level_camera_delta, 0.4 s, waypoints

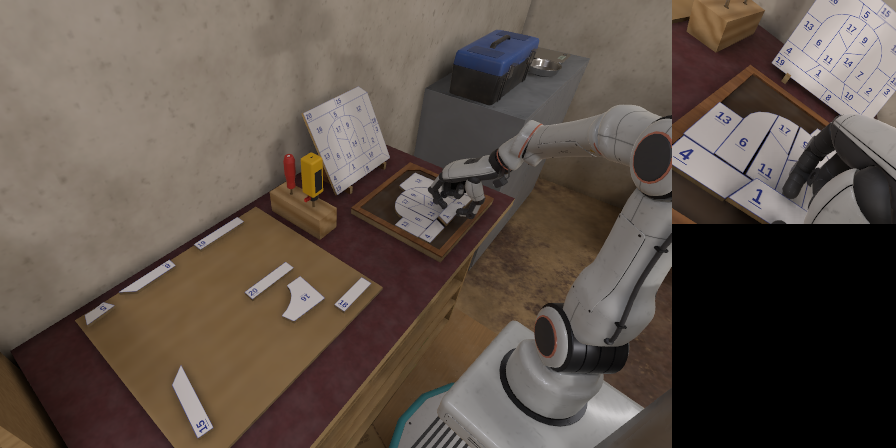R 331 706 831, -1 100 -2, -76 1 64, 15, tips 25 42 155, 25 91 156, 9 64 89, -15 61 79, -31 59 72. Base. Camera 744, 1 67 74, 100 -1 0

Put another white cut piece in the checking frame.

R500501501500501499485t501512495i502488495m500500500r500500500l501500500 B500500500
